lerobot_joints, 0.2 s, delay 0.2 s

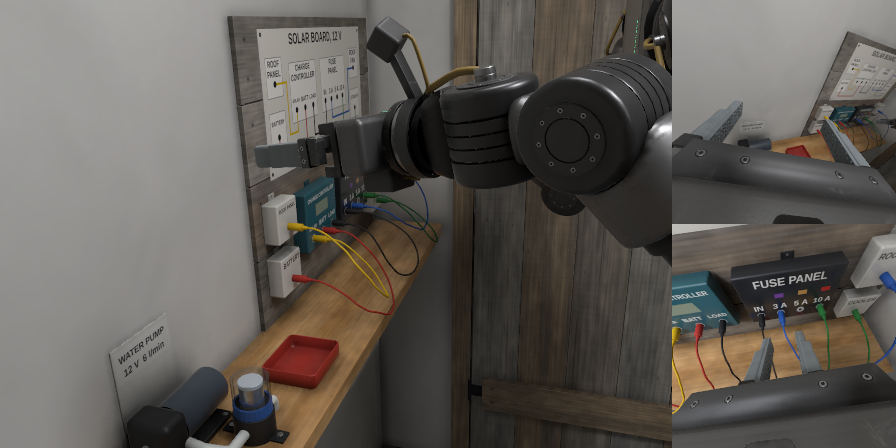R joints 16 16 13 116 -65 -72 -123, 589 -355 225, 78 -9 -61, -1 -99 13, 32. L joints -15 50 52 136 -57 -2 -97, 448 430 447, 90 -41 -15, -41 -91 -1, 110. Torso joints 916. Base. Camera 210 959 553, 36 -88 -31, -93 -36 -6
{"right_j1.pos": 15.8, "right_j2.pos": 16.4, "right_j3.pos": 13.1, "right_j4.pos": 116.4, "right_j5.pos": -64.8, "right_j6.pos": -72.4, "right_j7.pos": -123.3, "right_grip.pos": 29, "left_j1.pos": -14.6, "left_j2.pos": 50.1, "left_j3.pos": 52.4, "left_j4.pos": 135.8, "left_j5.pos": -57.3, "left_j6.pos": -1.7, "left_j7.pos": -97.2, "left_grip.pos": 100, "t1.pos": 916.3, "forward.pos": 0.0, "left.pos": 0.0, "turn_left.pos": 0.0}

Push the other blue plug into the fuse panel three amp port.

{"done": true}
